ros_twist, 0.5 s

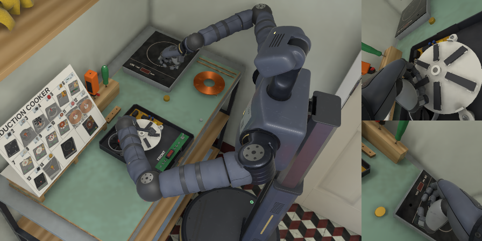R 493 -359 963, 0 0 -100, 99 -17 0, 7, tips 18 31 106, 18 63 108, 6 43 74, -10 40 66, -21 39 60. L 561 -9 875, 10 2 -99, -19 98 0, 7, tips 17 -32 106, 18 -62 108, 7 -45 63, -10 -43 56, -22 -41 51. Base. Camera 209 910 2253, 9 -61 -79, -96 -25 8

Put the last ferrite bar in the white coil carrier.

right_twist: {linear: {x: 0.000, y: 0.000, z: 0.000}, angular: {x: 0.00, y: 0.00, z: 0.00}}
right_gripper: {position: 0.007}
right_thumb: {thumb_x: 0.000, thumb_y: 0.000, thumb_z: 0.000}
right_index: {index_x: 0.000, index_y: 0.000, index_z: 0.000}
right_middle: {middle_x: 0.000, middle_y: 0.000, middle_z: 0.000}
right_ring: {ring_x: 0.000, ring_y: 0.000, ring_z: 0.000}
right_little: {little_x: 0.000, little_y: 0.000, little_z: 0.000}
left_twist: {linear: {x: 0.004, y: -0.010, z: -0.001}, angular: {x: 0.00, y: 0.00, z: 0.00}}
left_gripper: {position: 0.007}
left_thumb: {thumb_x: 0.000, thumb_y: 0.000, thumb_z: 0.000}
left_index: {index_x: 0.000, index_y: 0.000, index_z: 0.000}
left_middle: {middle_x: 0.000, middle_y: 0.000, middle_z: 0.000}
left_ring: {ring_x: 0.000, ring_y: 0.000, ring_z: 0.000}
left_little: {little_x: 0.000, little_y: 0.000, little_z: 0.000}
cmd_vel: {linear: {x: 0.000, y: 0.000}, angular: {z: 0.000}}
